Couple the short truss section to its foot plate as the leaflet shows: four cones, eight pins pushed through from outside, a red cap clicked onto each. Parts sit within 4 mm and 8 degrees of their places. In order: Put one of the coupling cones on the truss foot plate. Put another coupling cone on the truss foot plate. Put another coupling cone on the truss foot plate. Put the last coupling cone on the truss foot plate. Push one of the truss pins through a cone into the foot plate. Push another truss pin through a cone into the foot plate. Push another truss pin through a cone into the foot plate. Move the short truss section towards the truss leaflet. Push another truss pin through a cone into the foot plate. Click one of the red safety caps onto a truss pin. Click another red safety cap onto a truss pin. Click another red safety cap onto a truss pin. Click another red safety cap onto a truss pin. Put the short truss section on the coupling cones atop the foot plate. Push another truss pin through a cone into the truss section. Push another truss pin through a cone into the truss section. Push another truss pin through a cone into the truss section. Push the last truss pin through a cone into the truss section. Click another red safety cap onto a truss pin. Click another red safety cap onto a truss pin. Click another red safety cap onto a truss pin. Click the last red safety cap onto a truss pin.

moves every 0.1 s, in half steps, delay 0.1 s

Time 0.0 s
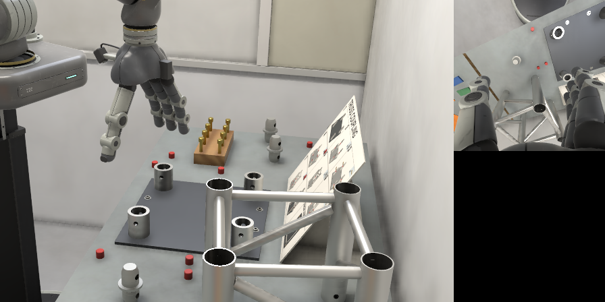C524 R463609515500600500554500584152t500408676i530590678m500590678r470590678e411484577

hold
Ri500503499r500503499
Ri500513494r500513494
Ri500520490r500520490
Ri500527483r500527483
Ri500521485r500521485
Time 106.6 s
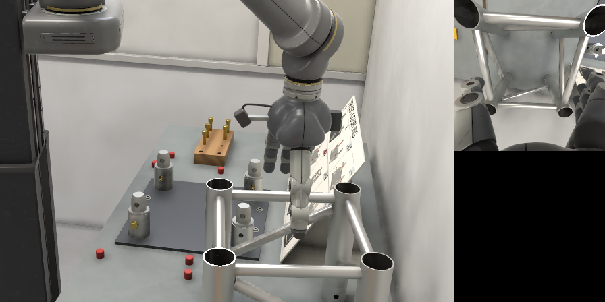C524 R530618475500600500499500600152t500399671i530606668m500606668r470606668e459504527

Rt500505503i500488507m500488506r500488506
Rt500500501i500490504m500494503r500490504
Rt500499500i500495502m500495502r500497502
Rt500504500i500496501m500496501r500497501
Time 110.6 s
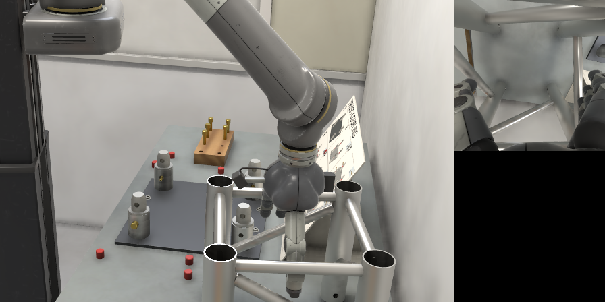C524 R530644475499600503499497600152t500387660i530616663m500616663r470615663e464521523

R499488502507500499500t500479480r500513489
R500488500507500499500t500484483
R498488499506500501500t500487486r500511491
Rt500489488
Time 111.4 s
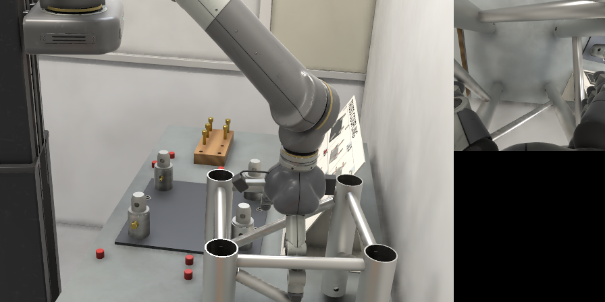C524 R530644475499600510499490600152t500374651i530619659m500619660r470620659e464525521

Rt500495494m500507493
Rt500495495m500508493
R500484500t500496495
R498480499t500496495
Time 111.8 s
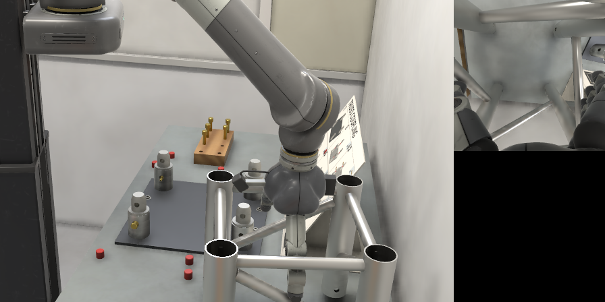C524 R530644475499600510499490600152t500376652i530618660m500618660r470619660e464525521

R498470499t500496496
R497458501t500496496
R499444502t500497497e486466501
R499434502i500510492
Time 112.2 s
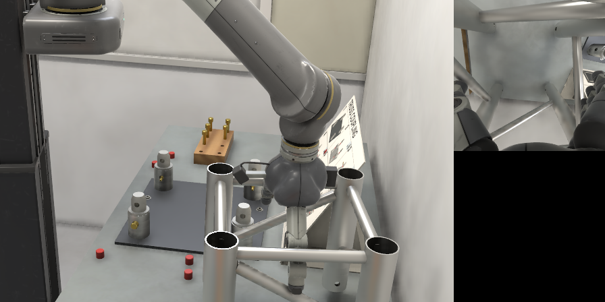C524 R530639474499600510499490600152t500377653i530618660m500619660r470619660e463523522

R499428502500502500500t500498498
R497428505500504500500t500498498
R494430515500506500500t500498498
R490432526500512500500t500498497i500506494
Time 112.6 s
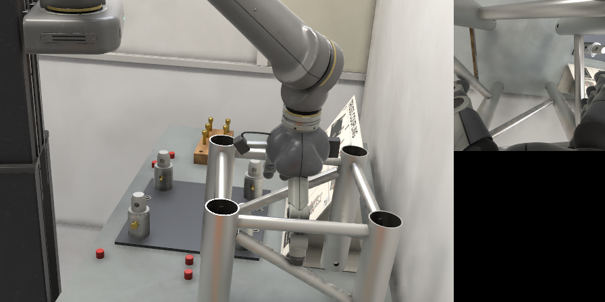C524 R530626475500600509501491600152t500380655i530622658m500620659r470619660e460514523

R486436538499518502500t500498498i500505495r500509492
R480440548499524502500i500504495
R477442558499528502500m500506494
R475444566498532504500i500506494
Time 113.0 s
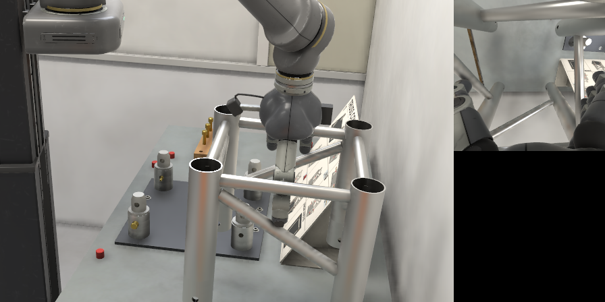C524 R526615484500600508517492598152t500383657i530618660m500619660r470619660e456500527

R474444572498534504500t500495496
R473446574501534503500
R471448573501534503500t500494495i500509492
R473448574499534502500m500509492
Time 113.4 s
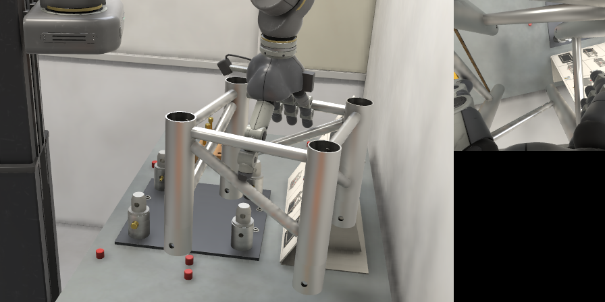C524 R522606497500600506541494591152t500383658i530617661m500617661r470619660e451483537

R476450576499534502500t500493494i500510492
R479452575501532503500
R481456576501532503500t500492493i500510491m500510492
R484460575499530502500
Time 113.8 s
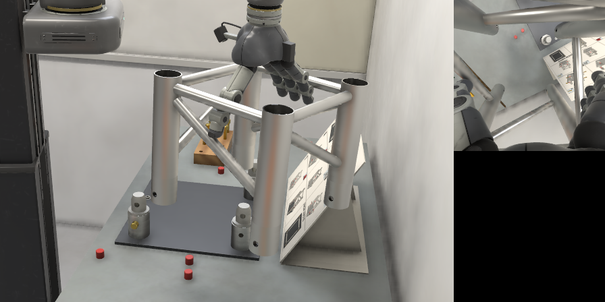C524 R516597516501600505567496574152t500384658i530618660m500618660r470619660e447469550

R487462577499528502500m500509492
R491464582499528502500t500491492i500510491
R494470581499528502500e484472550
R497472580501528503500i500511491
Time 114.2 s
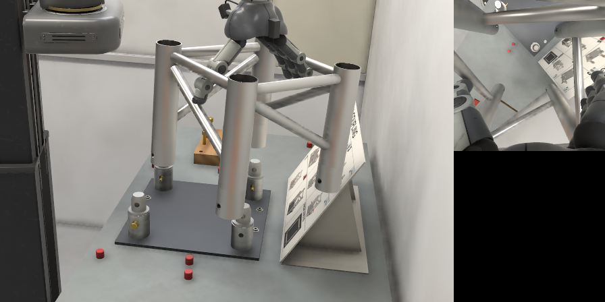C524 R514591533501600503584498554152t500384658i530617661m500618660r470619660e444460564

R499474581501528503500t500490491
R504478584500526500500
R506482585498524499500
R507484586500524500500t500489490
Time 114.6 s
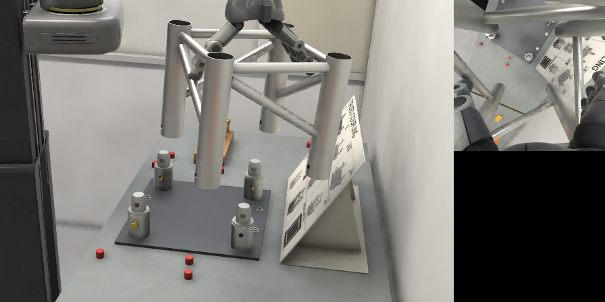C524 R514588552500600502595499533152t500384659i530619660m500618660r470619660e442456574

R510486585500524500500
R514488587500524500500i500509492
R515488588500524500500
R514490587498524499500t500489489
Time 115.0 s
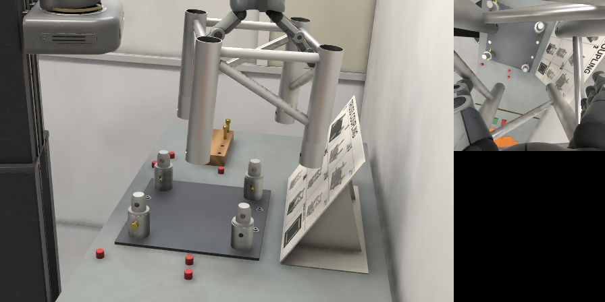C524 R517588571500600501599500511152t500384659i530619660m500618660r470619660e443453583

R514490587498524499500
R514488587500522500500i500508492
R514488587500522500500
R514490587500522500500i500509492
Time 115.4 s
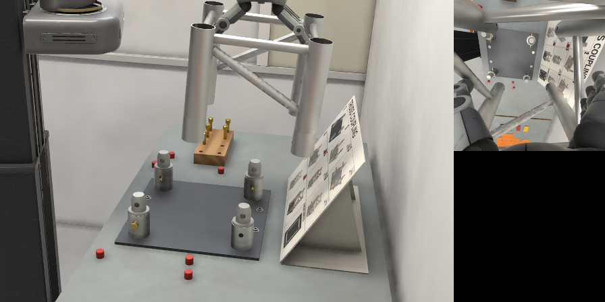C524 R520588590500600499600500490152t500385659i530618660m500618660r470618660e445453589

R514490587498524499500
R514490587499524497500
R514490587501522498500m500510491
R514488587500522500500
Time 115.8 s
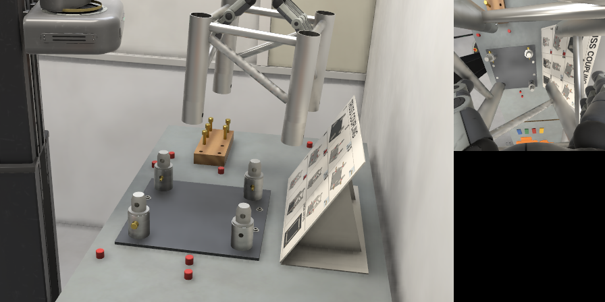C524 R523588607500600498596499471152t500385659i530618660m500618660r470618660e449454595

R515488586500524500500e522508519
R515492586500524500500
R516496582501524498500r500510491
R518500579499524497500m500511491
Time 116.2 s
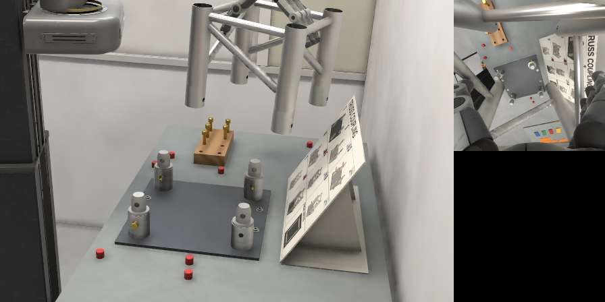C524 R526588626499600497588499452152t500385659i530618660m500618660r470618660e455456600

R521504573498526499500
R526508569500526500500r500511491
R529514564501526498500t500488490i500509492
R531520560499528497500m500509492
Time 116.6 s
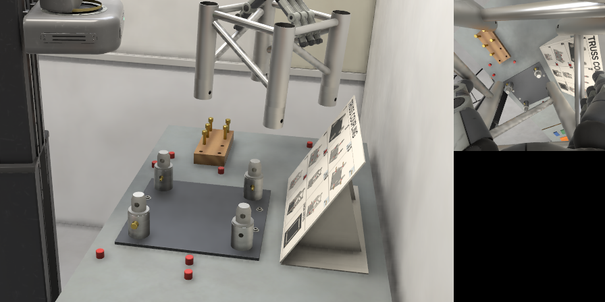C524 R532592645499600496572498431152t500385658i530619660m500620659r470619660e464461608

R533524557499528497500
R537528552500528496500m500507493
R540532547500530496500i500507493
R543538542500532496500t500490491r500508493
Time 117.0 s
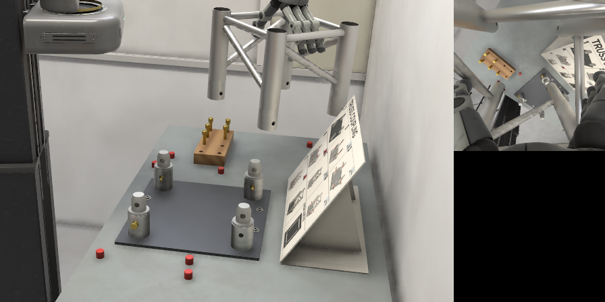C524 R540600657499600494553496415152t500383658i530620659m500620659r470620659e474469617

R545542538497532496500i500507493m500507493
R547546535497532496500t500491492r500508493e542554535
R551550532500532496500t500492492
R550552530500532496500t500493493r500507493
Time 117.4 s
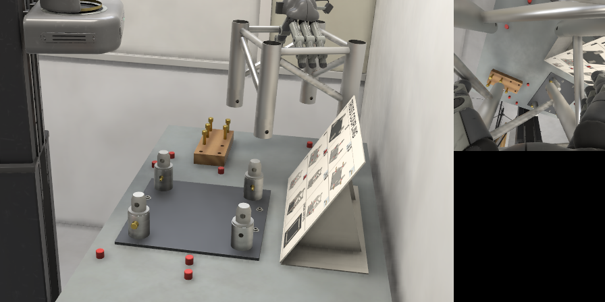C524 R551613666498600492527493404152t500382657i530618661m500617661r470620660e485482627

R551550528498532495500m500510492
R552550531498534495500
R548550529498532495500i500510491m500510491
R542548523500526496500t500493494m500509492
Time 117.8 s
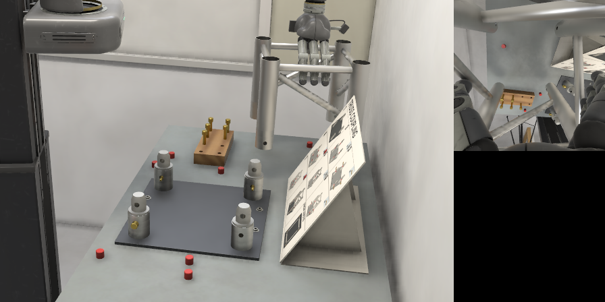C524 R561625672498600491502491400152t500383657i530618661m500619660r470618660e493499637

R532540517500518496500i500510491r500509492
R518532508500508496500
R508524502502502496500i500510491
R502514496i500510491
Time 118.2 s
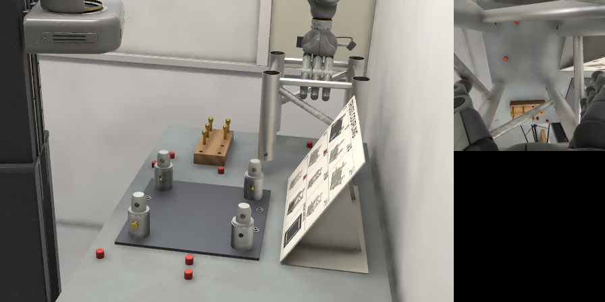C524 R568639677498599490485489402152t500383657i530618660m500619660r470618660e497514643

R502502496
R499494497i500510491
hold
Rm500508492
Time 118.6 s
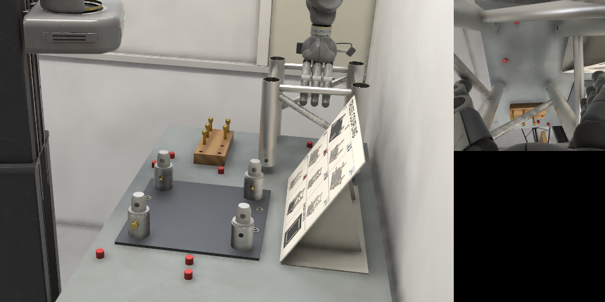C524 R568642677499600490485490402152t500383657i530619660m500619660r470618660e498517643

R501486498
Rt500493494
hold
hold
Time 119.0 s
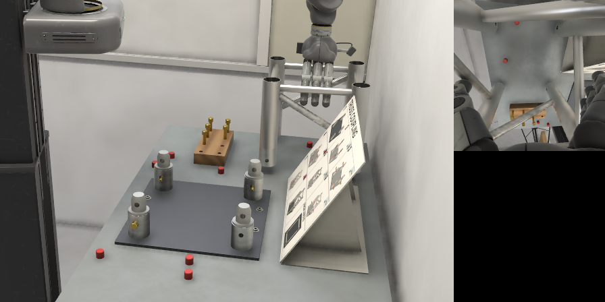C524 R568642677499600491485490402152t500383657i530619660m500617661r470618660e498517643

R498492499502500501500m500510491r500510491
R499498497504500502500
R500502496504500502500m500511491
R499502497504500502500
R498502499m500510491
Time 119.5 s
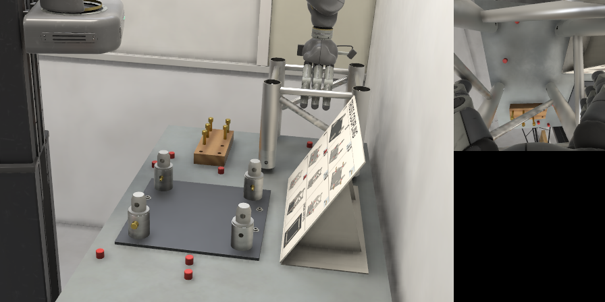C524 R568644676498600492486492401152t500382657i530619660m500618660r470618660e499518642

R497504501
R497506501m500509492
R498506499t500493494
hold
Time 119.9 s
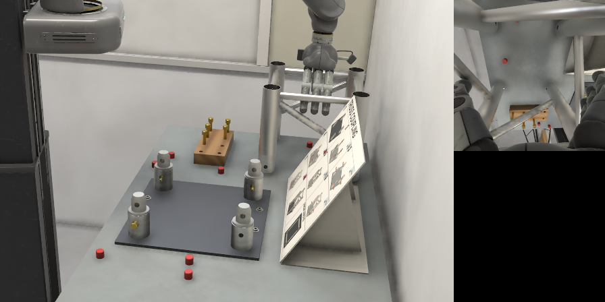C524 R568647676497600493486493401152t500382657i530619660m500619660r470618660e500521641

Ri500509492
Rm500508493
R498494499t500494495
Rt500500502i500499500m500498500r500500499
R498492499t500510510i500487509m500487509r500488508
R498490499503500499500t500515512i500486509m500487509r500487509
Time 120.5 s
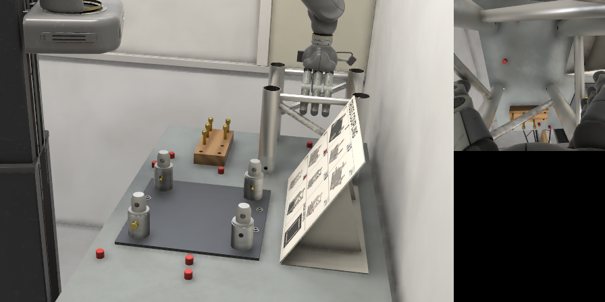C524 R568648676497600493486493401152t500380656i530620659m500619660r470618660e500522641

R496494498503500499500t500520514i500488508m500488508r500488508
R496494498503500499500t500519512i500491506m500491506r500490507
R498492499504500497500t500514509i500487509m500486509r500485509
R498492499504500497500t500512506i500487508m500487508r500486509
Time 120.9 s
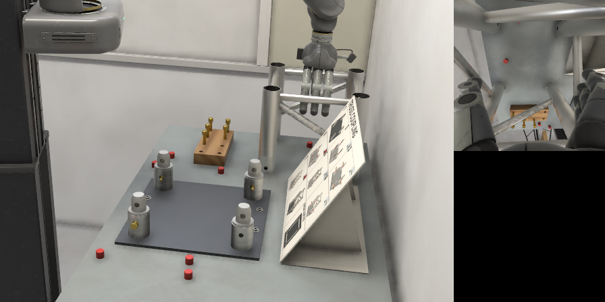C524 R568646676498600495486494401152t500395669i530606668m500606669r470607668e500519640

R498492499505500498500t500504502i500486506m500487506r500487506
R500492500t500503501i500493503m500494503r500495503e502490483
R498492499503500499500t500499500m500497501r500496501
R500494500503500499500i500498501m500497501r500497501
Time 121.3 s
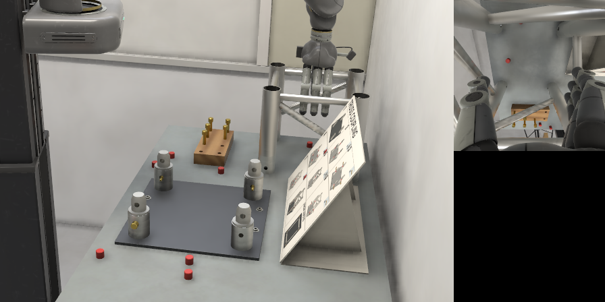C524 R568644676499600498486498401152t500407676i530590677m500590677r470591677e500516638

R500494500t500502500
R500494500503500499500t500501500m500499500
R500494500t500510504i500493502m500494502r500494502
R498494499t500503500i500497500m500497500r500497500
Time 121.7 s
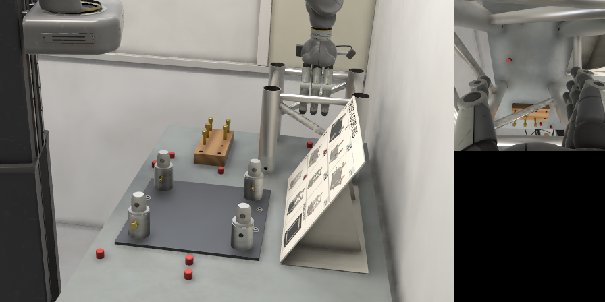C524 R568643676500600500486500401152t500409676i530588678m500588678r470588678e500514636

R500492500t500504499i500496499m500496499r500496499
R500486500t500501498i500498499m500498499r500498499
R500476500t500502499i500497500m500497500r500497500
R500464500t500503500i500499500m500499500r500500499
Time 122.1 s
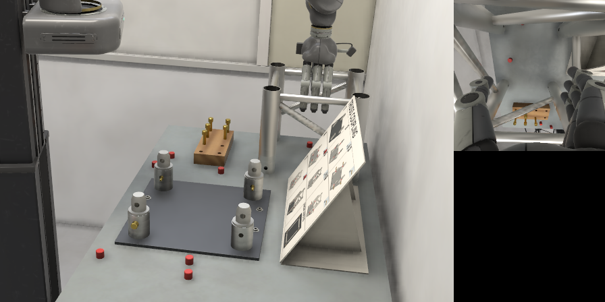C524 R568641676500600500486500401146t500414677i530583678m500583678r470583678e499513636

R500448500t500507502i500496501m500495501r500496501
R498436499t500502500i500499500m500499500r500499500
R498428499t500504501i500497501m500497501r500497501
R500428500t500499499i500501500m500501500r500501500
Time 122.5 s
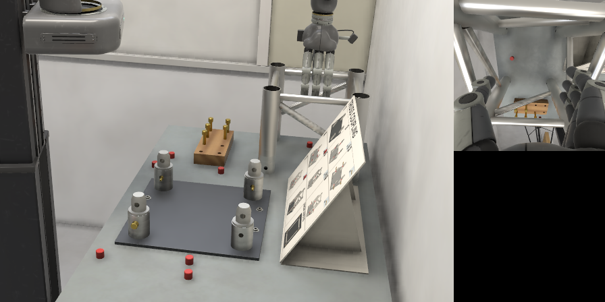C524 R568630676500600500486501401138t500418677i530580679m500579679r470580679e497505635

R500442500i500501499m500501499
R500460500t500498499
R501480498
Rm500501500
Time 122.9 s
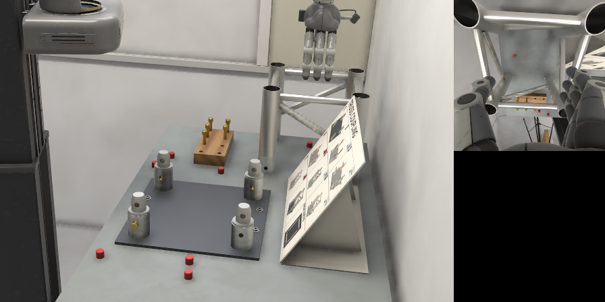C524 R568618676501600501486501401139t500418676i530580678m500580678r470581679e493498634

hold
R500500500
hold
hold
R500498500
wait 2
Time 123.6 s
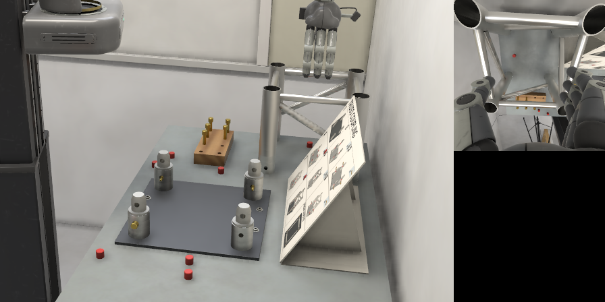C524 R568616676500600500486500401140t500418676i530581678m500581678r470581679e493498634

hold
Rt500499500i500503500r500502499
Rt500496500i500510497m500503500r500513496
Rt500493500i500529489m500506500r500524491
Rt500493500i500532486m500508500r500536483
Rt500494500i500531483m500506500r500527486
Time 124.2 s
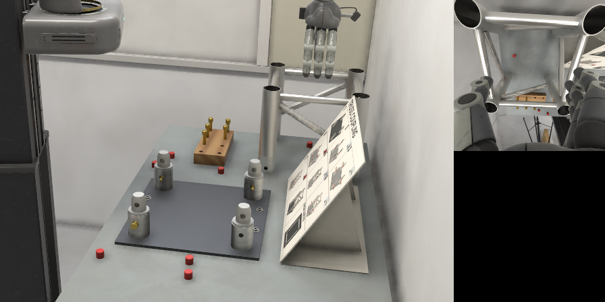C524 R568616676500600500486500401151t500412676i530600672m500586678r470599673e493498634

Rr500515490
Ri500509493r500508493
hold
hold
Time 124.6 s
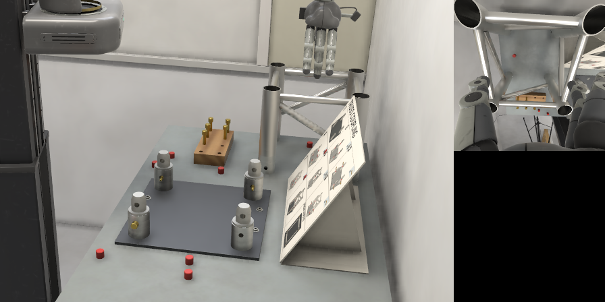C524 R568616676500600500486500401152t500407676i530624658m500591678r470620660e493498634

R479498500496494503500t500508500m500491500
R461498501493486508500t500512500m500487500
R452498503492484510500t500511500m500488500
R450500504494484511500t500509499m500489500r500501500e493488501
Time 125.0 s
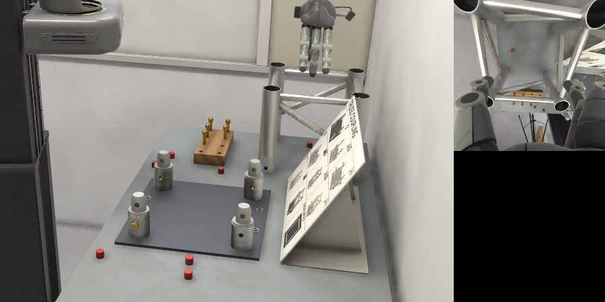C524 R562616676497600497493497400139t500417677i530625657m500580678r470624657e492496635

R452498503494484511500t500507499m500489500
R453498502492484510500t500507500m500489500
R452500503492484510500t500507500m500489500
R450500504492484510500t500507500m500488500
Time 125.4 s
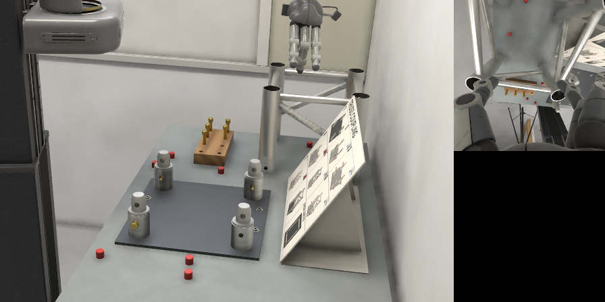C524 R551616677491599491506492400118t500425676i530625657m500566678r470625657e490494636

R452500503492484510500t500508500m500488500
R452502503492484510500t500508500m500488500
R452506508492484510500t500509500m500488500
R453510511492484510500t500509500m500488500
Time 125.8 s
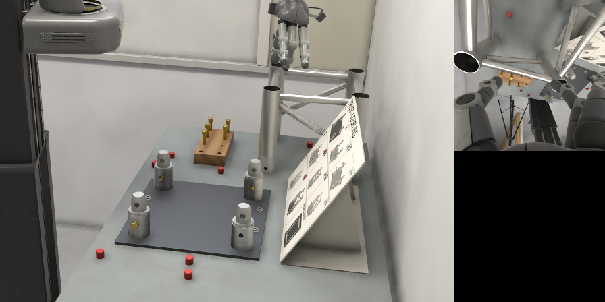C524 R541616678486598485519487403095t500434676i530625657m500552678r470625657e487491639

R454514509492484510500t500509500m500488500
R454514509492482510500t500510500m500488500
R454512509492484510500t500510500m500488500
R455512512492484510500t500509500m500488500e497510519
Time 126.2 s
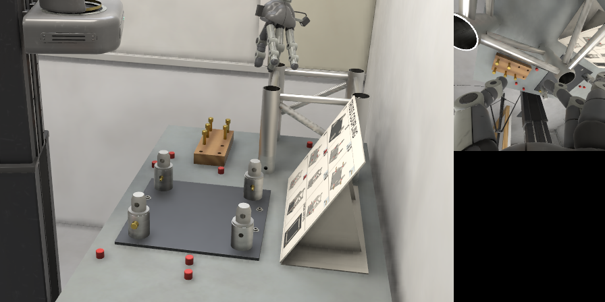C524 R530619680481596477532484407070t500444676i530625657m500537678r470625657e485492643

R453514511491484509500t500511500m500494500e497512519
R454516509491484509500t500511500m500494500
R453516511492484510500t500512500
R453516511492484510500t500512499
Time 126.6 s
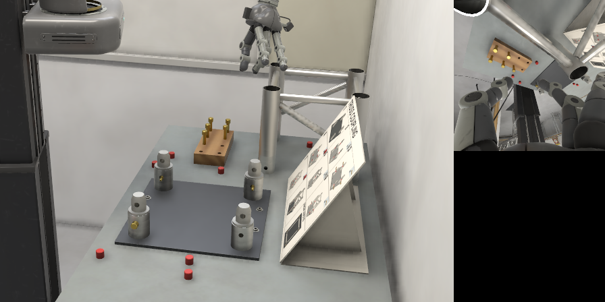C524 R520622682479592468544480413049t500456677i530625657m500528678r470625657e484494647

R455518507492484510500t500513499
R457520504492484510500t500504499m500494499
R455522503494484511500t500510497i500497502m500482494r500497503
R456526501494484511500t500505500i500500499m500501500r500499500
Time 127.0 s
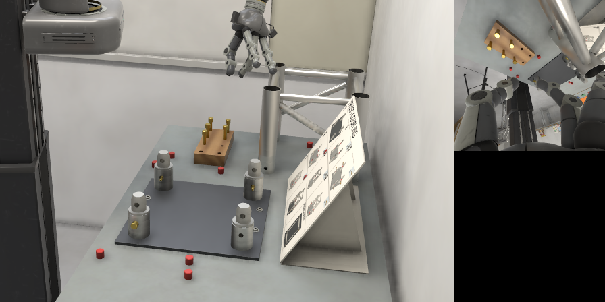C524 R510626683476589461556480420033t500467676i530625657m500523678r470625657e483497652

R462528498494484511500i500501499r500500499
R466532495494484511500m500510503r500502498
R469534494494484511500m500504501
R472536496495484509500
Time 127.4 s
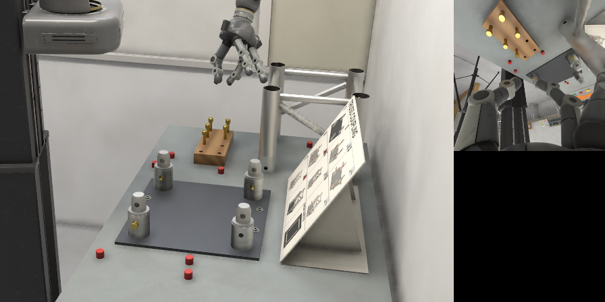C524 R501633682475585454568481429030t500472676i530625657m500525678r470625657e482501657

R476538494497484510500
R480538491496484511500
R481540489496484511500
R482540490497484510500
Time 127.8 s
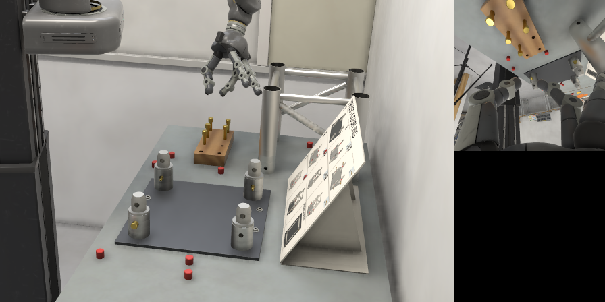C524 R496641681474581447577485439030t500472676i530625657m500525678r470625657e483508661

R482540490497484510500
R482540490497484510500e506536510
R482540490497484510500
R484538491497484510500
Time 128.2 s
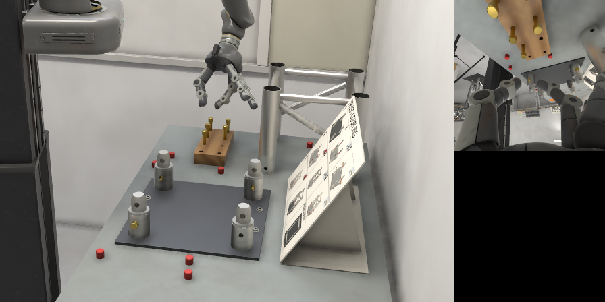C524 R492650678475578442586490449030t500472676i530625657m500525678r470625657e483517665

R486536492498486508500
R489534494499490506500
R490534492500492504500
R491532495498492504500
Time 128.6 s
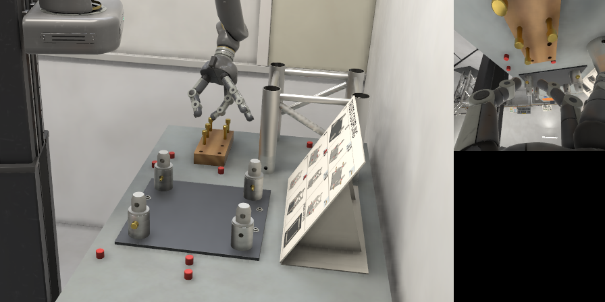C524 R490658677476575438591495458030t500472676i530625657m500525678r470625657e483525668

R495528497
R498524499
R500514500
R500504500
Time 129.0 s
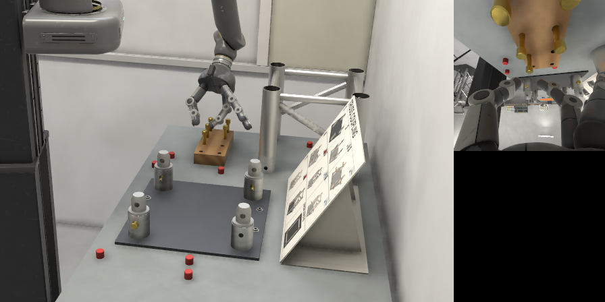C524 R489664676477574437592495460030t500472676i530625657m500525678r470625657e483531670

hold
hold
hold
R502510501
R504522502
